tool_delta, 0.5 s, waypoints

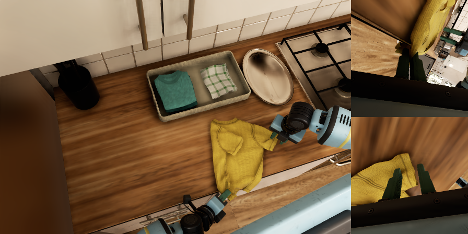R 407 1003 374, 0 100 0, 82 0 -57, 30. L 191 1022 165, 64 49 59, 35 -87 33, 5. Base. Camera 1944, 0 91 42, 100 -1 0

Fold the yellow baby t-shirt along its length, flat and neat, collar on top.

R503501514499501499500 L501500500501500499498 B500500500
